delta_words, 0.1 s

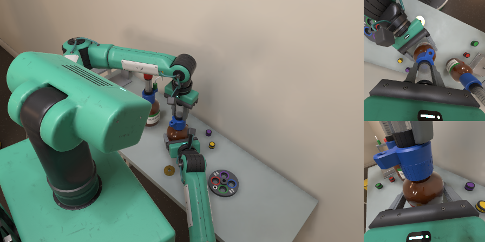R 38 905 774, -23 34 91, 97 0 25, 89. L 40 788 773, 1 100 0, -85 0 53, 34. Base. Camera 1768, 4 73 68, 100 -6 0

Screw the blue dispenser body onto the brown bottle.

R right 0 tipaway 0 close 10 L left 1 near 1 cw 26 close 33 B500500500
